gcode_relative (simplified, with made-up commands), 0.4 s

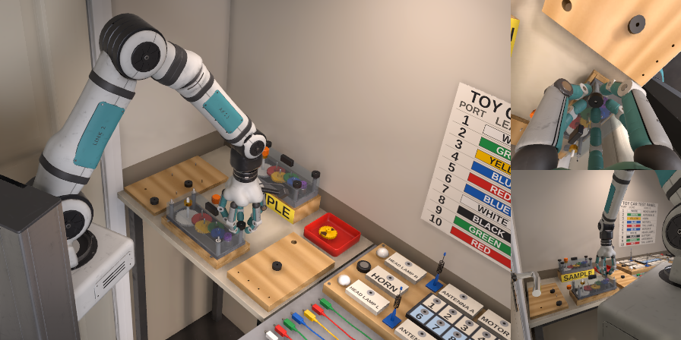R 473 -210 893, 0 0 -100, -78 62 0, 33, tips 0 -24 147, 23 -7 147, 14 20 146, -14 19 146, -23 -7 146. Base. Camera -640 -737 1928, 75 34 -58, 45 -89 7

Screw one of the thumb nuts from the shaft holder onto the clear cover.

G91 G1 X0.2 Y0.0 Z-0.2 A0.0 B0.0 C-0.1 S25.8
M100 (thumb) 0.0 4.3 0.0
M100 (index) -4.5 1.4 0.0
M100 (middle) -2.1 -2.6 0.0
M100 (ring) 2.6 -3.6 0.0
M100 (little) 3.1 1.0 -0.8
